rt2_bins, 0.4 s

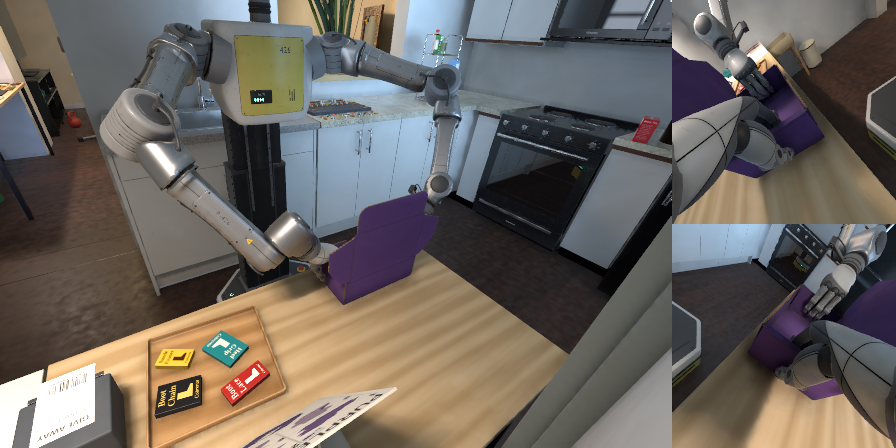R 577 -77 827, -2 0 -100, -5 100 0, 4, tips 19 53 132, 24 73 135, 6 72 135, -12 71 131. L 578 171 833, 0 -8 -100, 1 100 -8, 14, tips 18 -45 133, 25 -75 134, 7 -76 134, -11 -76 131. Base. Camera 1098 -416 1397, -69 49 -53, 55 83 5

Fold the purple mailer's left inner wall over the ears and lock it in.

0 130 129 127 128 129 127 255 128 128 128 128 128 128 128 128 128 128 128 128 132 128 122 146 128 127 255 128 127 128 128 128 128 128 128 128 128 128 128 128 128 128
